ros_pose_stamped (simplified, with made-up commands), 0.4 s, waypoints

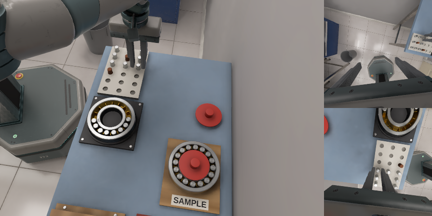R 574 -364 38, 0 0 -100, -93 36 0, 23. L 520 -14 252, 0 0 -100, 0 -100 0, 128. Camera 511 -854 620, 15 48 -87, 97 -23 4
right_pose: {position: {x: 0.5743, y: -0.3636, z: 0.0383}, orientation: {x: 0.567, y: -0.823, z: -0.002, w: 0.001}}
right_gripper: {position: 0.0226}
left_pose: {position: {x: 0.5195, y: -0.0140, z: 0.2524}, orientation: {x: -1.000, y: -0.001, z: 0.001, w: 0.001}}
left_gripper: {position: 0.1280}

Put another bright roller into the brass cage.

right_pose: {position: {x: 0.5738, y: -0.3633, z: 0.0349}, orientation: {x: 0.567, y: -0.824, z: -0.001, w: -0.001}}
left_pose: {position: {x: 0.5197, y: -0.0141, z: 0.2523}, orientation: {x: -1.000, y: -0.001, z: 0.000, w: 0.000}}
